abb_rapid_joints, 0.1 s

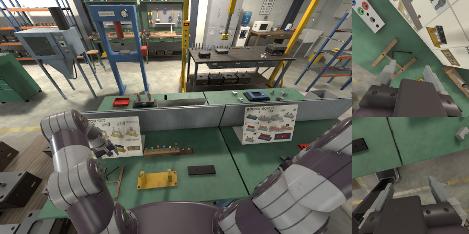R joints 60 16 16 108 0 40 -60, 239 -499 258, 0 0 -100, 0 -100 0, 94. L joints 30 37 20 92 1 31 9, 422 398 144, 0 0 -100, 64 -77 0, 76. Torso joints 827. Base. Camera 24 -2 858, 72 -1 -69, -2 -100 0
T_ROB_R: MoveAbsJ [60.2,16.0,16.5,107.8,0.0,39.8,-60.2], vmax, fine, tool0;
T_ROB_R: g_MoveTo 94.0;
T_ROB_L: MoveAbsJ [30.3,37.5,20.1,91.6,0.6,30.9,8.6], vmax, fine, tool0;
T_ROB_L: g_MoveTo 76.0;
Set_torso [827.2];
Set_base [0.0,0.0,0.0];

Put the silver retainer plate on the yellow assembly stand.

T_ROB_R: MoveAbsJ [60.1,16.0,16.5,107.9,0.0,39.7,-60.1], vmax, fine, tool0;
T_ROB_L: MoveAbsJ [36.5,41.9,18.2,85.8,-0.3,33.9,14.2], vmax, fine, tool0;
